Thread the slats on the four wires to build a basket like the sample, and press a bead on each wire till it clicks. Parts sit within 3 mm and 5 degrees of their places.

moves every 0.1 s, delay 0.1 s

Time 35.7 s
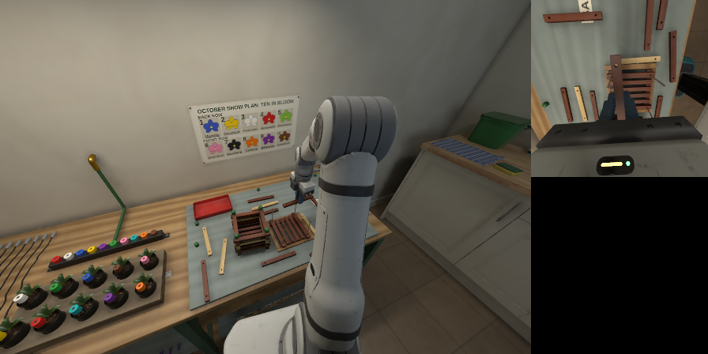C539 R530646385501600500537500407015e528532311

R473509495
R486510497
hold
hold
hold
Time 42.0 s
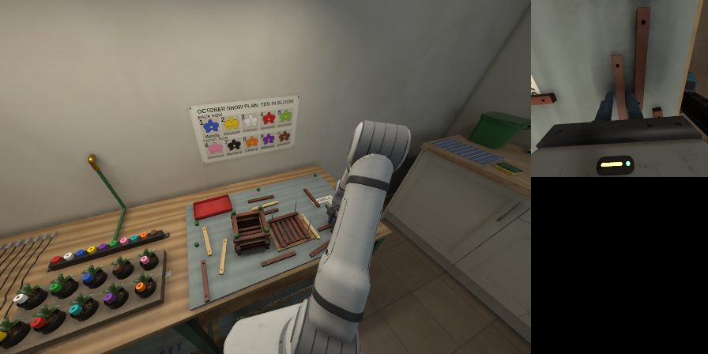C539 R579681381500600500535500406024e556548330

hold
hold
hold
hold
R500495500
R500484500
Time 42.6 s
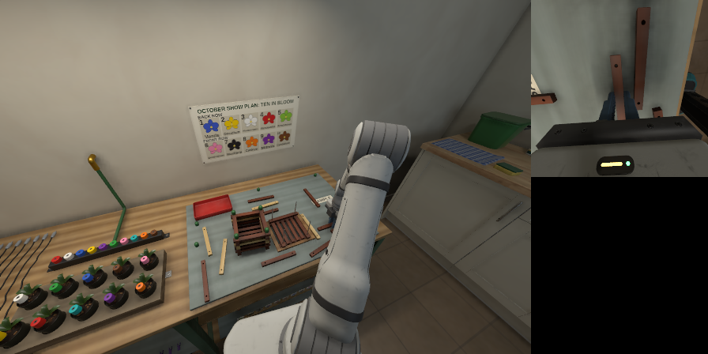C539 R579681381500600500535500406015e556548329

R499470499
R497457498
R492450497
R487448495
R479452493
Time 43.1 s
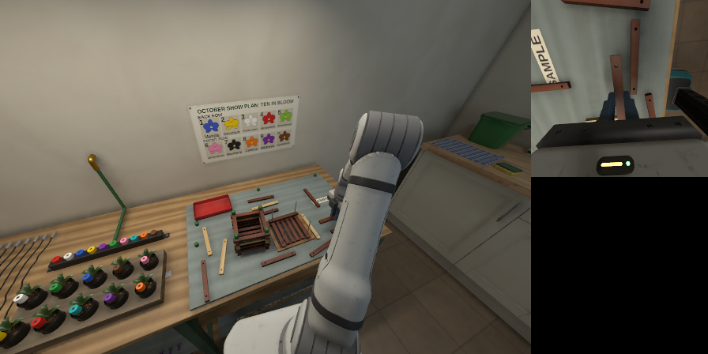C539 R576662380500600501535501406015e549537317

R470458490
R462467487
R455478484
R451489483
R449499482
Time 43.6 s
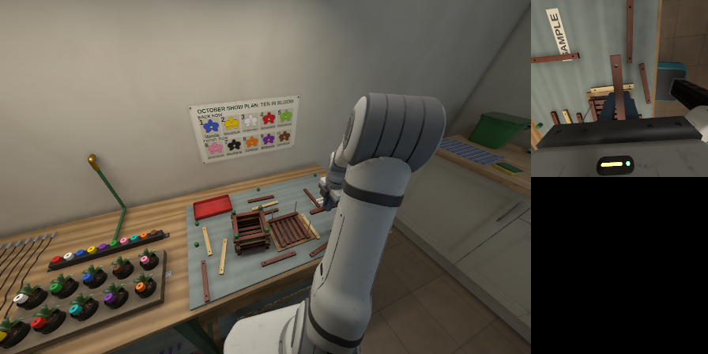C539 R558644374500600500535500406015e536528301

R450506482
R451511482
R458512485
R469511489
R482507494
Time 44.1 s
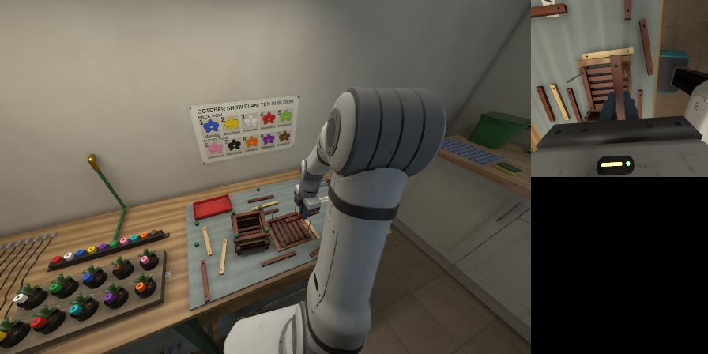C539 R534648365500600500535500406015e529526297

R493504497
hold
hold
hold
R503500493500499500500
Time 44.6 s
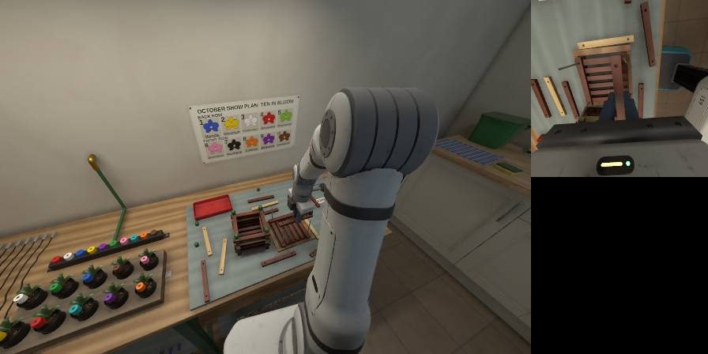C539 R530650364500600500535500406015e528526297

R505501486
R504502487
R502504495
R501507500
R500510500
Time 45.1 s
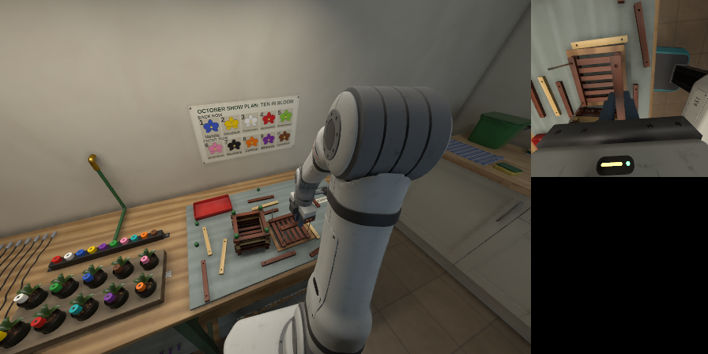C539 R532651360500600500536500407015e529526295

R500514499
R500518500
R500525500
R500532500
R500535500
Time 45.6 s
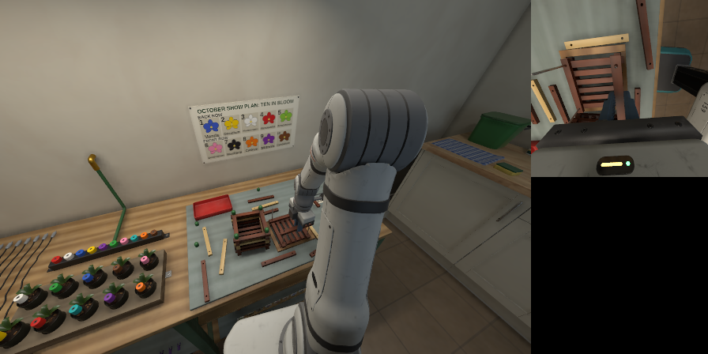C539 R532661360500600500536500407015e529529305

R500534500
R500527500
R500518500
R500509500
hold
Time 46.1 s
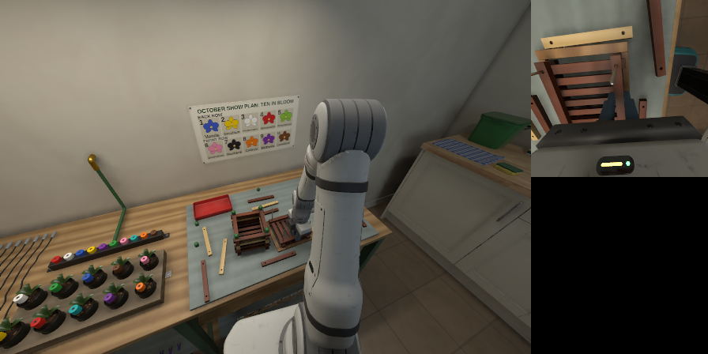C539 R532675360500600500536500407015e530534316

hold
R500501500500500500514
hold
hold
hold
